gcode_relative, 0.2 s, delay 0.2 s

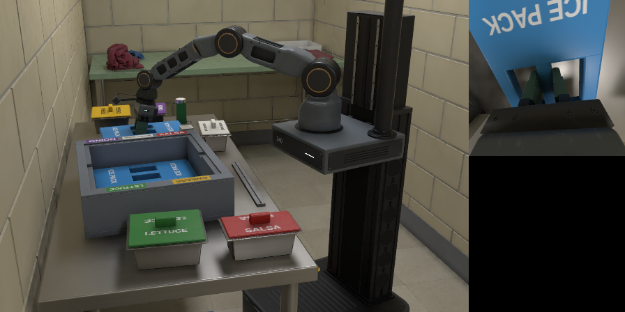R 534 -433 66, 24 -4 -97, -16 -99 0, 22. Base. Camera 1080 1362 639, -43 -83 -34, -89 46 -1

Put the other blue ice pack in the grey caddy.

G91 G1 X10.3 Y37.2 Z28.1 A0.0 B0.0 C0.0 S1.4
